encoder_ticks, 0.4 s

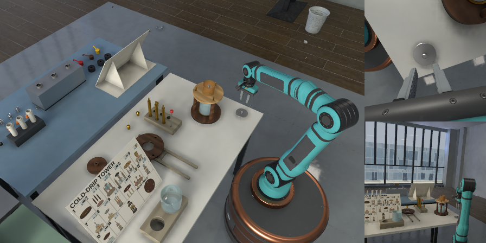R joints 29 -15 126 0 69 68, 430 -203 129, 0 0 -100, 99 -12 0, 32. Base. Camera 39 1044 1340, 37 -55 -75, -82 -58 2
2377,1880,3478,2050,2834,2819,32,0,0,2048

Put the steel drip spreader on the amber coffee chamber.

2382,1902,3535,2047,2754,2816,32,0,0,2048
